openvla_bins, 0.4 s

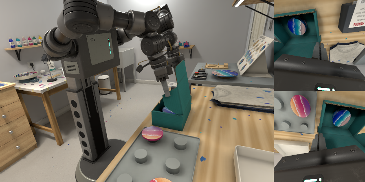R 128 10 669, 32 91 26, 11 -31 94, 2. L 230 -73 855, 30 92 23, 71 -38 59, 3. Base. Camera 449, -8 -93 -37

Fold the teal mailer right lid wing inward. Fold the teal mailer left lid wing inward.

123 131 144 132 185 119 9 115 138 129 100 91 94 10 128 128 128
